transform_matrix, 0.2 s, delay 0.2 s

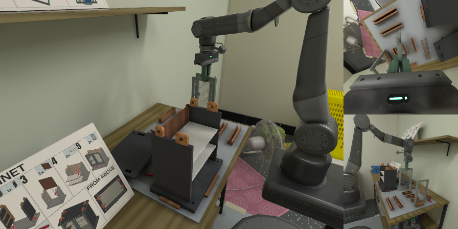R 517 -111 306, -1 -2 -100, 33 94 -2, 9. Base. Camera 179 752 614, 46 -75 -48, -86 -51 -2
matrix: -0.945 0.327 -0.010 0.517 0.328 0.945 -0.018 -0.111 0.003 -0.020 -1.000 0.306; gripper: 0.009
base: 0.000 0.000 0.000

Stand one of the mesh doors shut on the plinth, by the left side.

matrix: -0.831 0.556 -0.025 0.448 0.556 0.831 -0.018 -0.041 0.011 -0.029 -1.000 0.302; gripper: 0.000
